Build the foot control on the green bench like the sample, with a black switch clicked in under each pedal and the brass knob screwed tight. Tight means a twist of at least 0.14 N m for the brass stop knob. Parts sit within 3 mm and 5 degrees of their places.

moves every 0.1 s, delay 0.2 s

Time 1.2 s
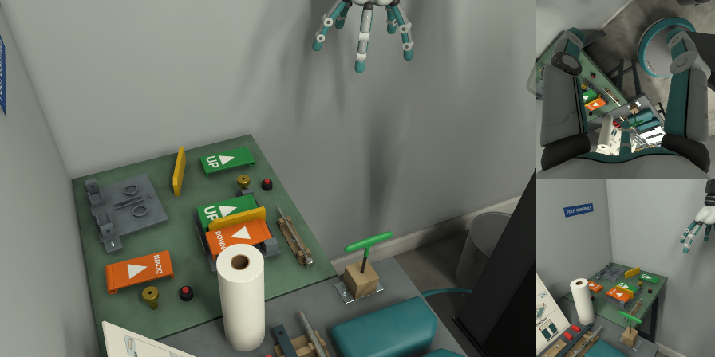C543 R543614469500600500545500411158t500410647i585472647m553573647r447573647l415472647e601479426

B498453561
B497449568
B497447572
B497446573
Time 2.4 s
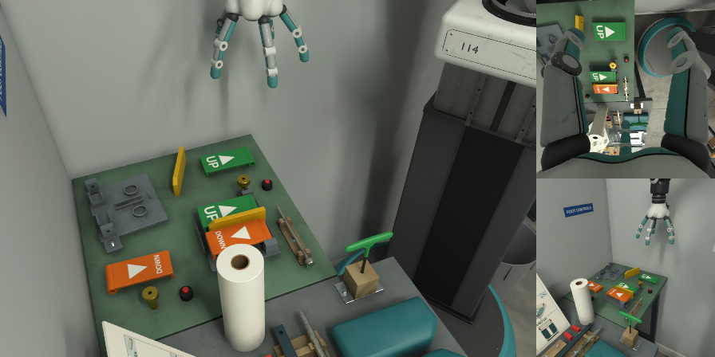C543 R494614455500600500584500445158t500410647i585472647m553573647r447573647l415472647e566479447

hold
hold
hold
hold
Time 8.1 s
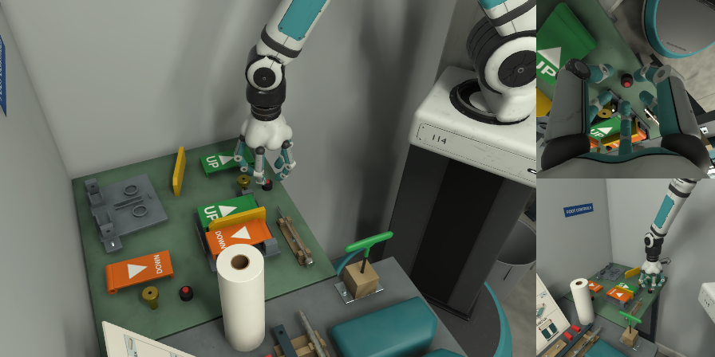C543 R500677447500600500537500407050t500462646i530491647m518525647r482525647l470491647e556530445

Rt500507497i487504495m492489495r508489495l513504495
Rt500502500i499500500m499500500r501500500l501500500
Rt500503501m501502501
Rt500501501
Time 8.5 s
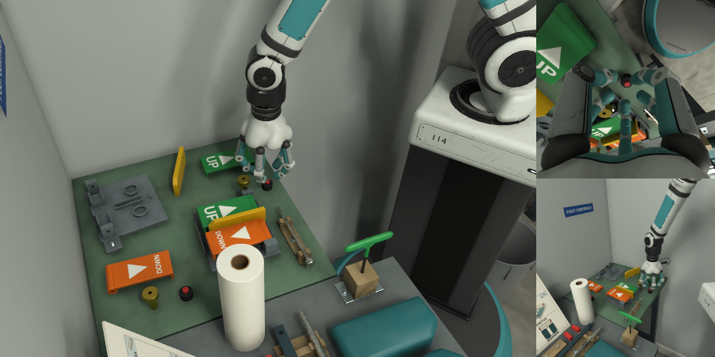C543 R500677447500600500537500407034t500470645i522493644m513518644r487518644l478493644e556530445

Rt500508497i489504495m493490495r507490495l511504495
Rt500501500i501500500m501501500r499501500l499500500
Ri503499501m502503501l497499501
Rr495506503
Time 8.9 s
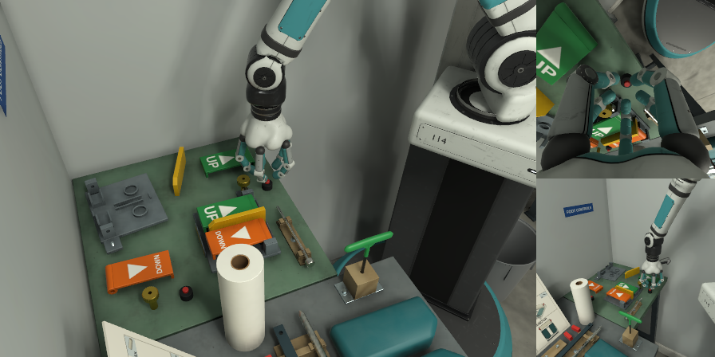C543 R500677447500600500537500407029t500474645i520494644m512517644r488517644l480494644e556530445

hold
hold
R501499500
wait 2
R501504501501500500500
R501510501
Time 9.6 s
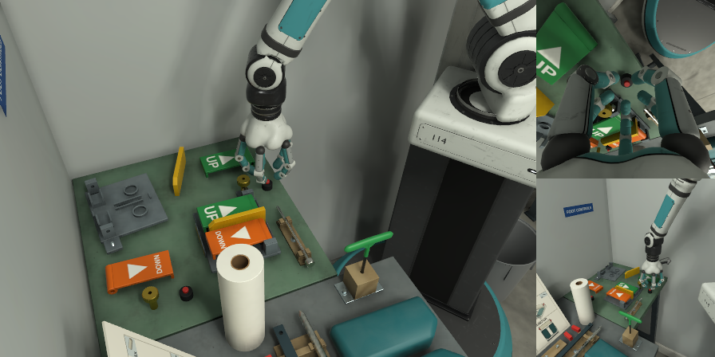C543 R500677447500600500537500407041t500471646i526492646m516523646r483523647l474492646e556530445

R501513501
R501514501
R500512500
R500510500
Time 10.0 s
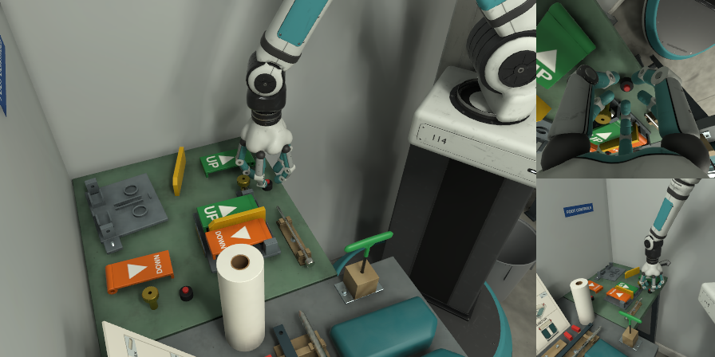C543 R500682448500600500537500407041t500471646i526492646m516523646r483523647l474492646e552533445

R501505500
hold
hold
Rt500501500m500499500r501499500
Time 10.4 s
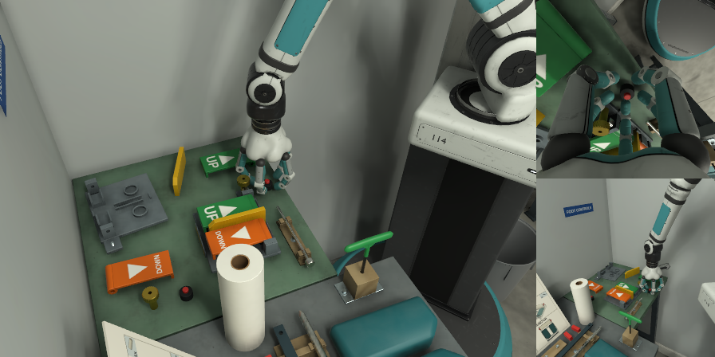C543 R500686448500600500537500407041t500471646i526492646m516523646r483523647l474492646e550535445

Rt500505500i496501500m498496500r503496500l504501500
Rt500508500i493502500m496494500r505493500l507502500
Rt500510500i490503500m494492500r506491500l510503500
Rt500504498i495502498m496495498r504494497l505502498
Rt500514493i481506489m488483489r513483488l519506489
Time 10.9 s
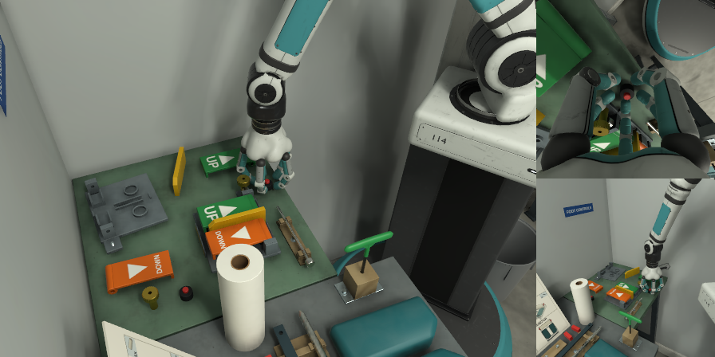C543 R500686448500600500537500407030t500478647i522493646m514519647r486519647l478493646e550534445

Rt500502500i499500500m499499500r501500500l501500500
Rt500505498i492503496m495493496r506493496l508503497
Rt500517490i476508484m485480484r515479484l523507485
Rt500528479i464512468m477469467r523468467l536511468
